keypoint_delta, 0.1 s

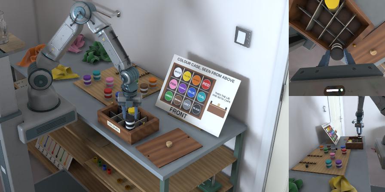R -66 1201 1754, 0 100 0, 100 0 -5, 43. Base. Camera 2108, 0 53 85, 100 0 0

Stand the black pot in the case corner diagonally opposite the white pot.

R500524500506500500494500500 B500500500
